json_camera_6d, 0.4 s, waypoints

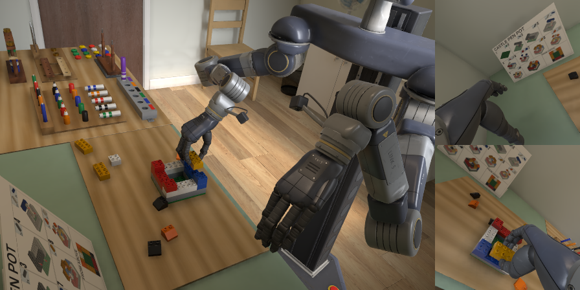R -69 37 1037, -12 83 55, -87 18 -46, 26, tips 15 27 124, 24 68 125, 7 68 125, -10 42 56, -22 42 51. L 117 132 607, -12 82 55, 74 -30 60, 96, tips 15 12 123, 21 -106 124, 4 -106 125, -13 -107 122, -28 -104 102. Base. Camera 718, 12 -82 -55
{"right": {"position": [-0.069, 0.037, 1.037], "rotation": [0.475, 0.535, -0.699, -0.871, 0.176, -0.458], "gripper": 0.026, "thumb": [0.015, 0.027, 0.124], "index": [0.024, 0.068, 0.125], "middle": [0.007, 0.068, 0.125], "ring": [-0.010, 0.042, 0.056], "little": [-0.022, 0.042, 0.051]}, "left": {"position": [0.117, 0.132, 0.607], "rotation": [-0.665, -0.479, 0.573, 0.738, -0.302, 0.604], "gripper": 0.096, "thumb": [0.015, 0.012, 0.123], "index": [0.021, -0.106, 0.124], "middle": [0.004, -0.106, 0.125], "ring": [-0.013, -0.107, 0.122], "little": [-0.028, -0.104, 0.102]}, "base": [0.000, 0.000, 0.000]}

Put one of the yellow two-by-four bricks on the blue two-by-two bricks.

{"right": {"position": [-0.069, 0.038, 1.038], "rotation": [0.470, 0.548, -0.692, -0.873, 0.174, -0.456], "gripper": 0.011, "thumb": [0.018, 0.052, 0.116], "index": [0.022, 0.055, 0.121], "middle": [0.006, 0.058, 0.121], "ring": [-0.010, 0.043, 0.055], "little": [-0.021, 0.041, 0.052]}, "left": {"position": [0.117, 0.132, 0.607], "rotation": [-0.665, -0.480, 0.572, 0.738, -0.301, 0.604], "gripper": 0.096, "thumb": [0.015, 0.012, 0.123], "index": [0.021, -0.106, 0.124], "middle": [0.004, -0.106, 0.125], "ring": [-0.013, -0.107, 0.122], "little": [-0.028, -0.104, 0.102]}, "base": [0.000, 0.000, 0.000]}
